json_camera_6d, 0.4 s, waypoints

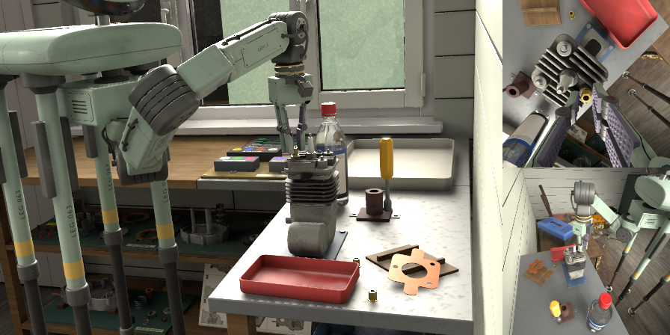R 94 -53 1326, 8 96 26, -93 16 -33, 19. Base. Camera 536, -8 -96 -26
{"arm": {"position": [0.094, -0.053, 1.326], "rotation": [0.365, 0.216, -0.906, -0.928, 0.165, -0.335], "gripper": 0.019}, "base": [0.000, 0.000, 0.000]}

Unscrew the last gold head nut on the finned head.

{"arm": {"position": [0.096, -0.053, 1.325], "rotation": [-0.526, 0.263, -0.809, -0.847, -0.074, 0.527], "gripper": 0.019}, "base": [0.000, 0.000, 0.000]}
